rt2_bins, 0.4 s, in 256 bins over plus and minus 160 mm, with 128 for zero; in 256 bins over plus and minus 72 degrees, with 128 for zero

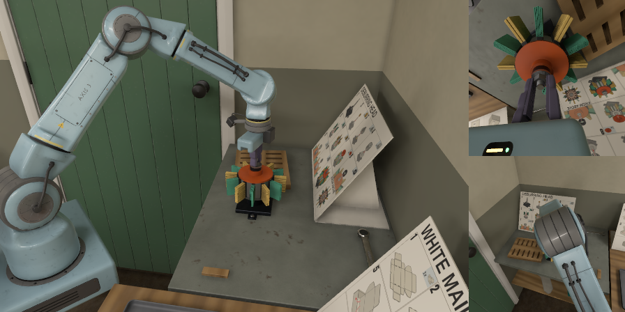R 602 -109 150, 0 0 -100, 91 42 0, 18. Camera 63 -749 606, 52 71 -47, 81 -59 -1

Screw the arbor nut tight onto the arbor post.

0 128 122 128 128 128 42 255
